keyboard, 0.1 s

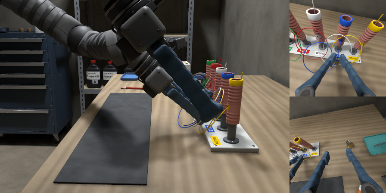R 90 120 415, 64 76 -3, -4 0 -100, 60. L 135 224 650, 74 67 -3, -4 0 -100, 13. Camera 270, 0 26 97, 100 0 0

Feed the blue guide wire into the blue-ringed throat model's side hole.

L> x13
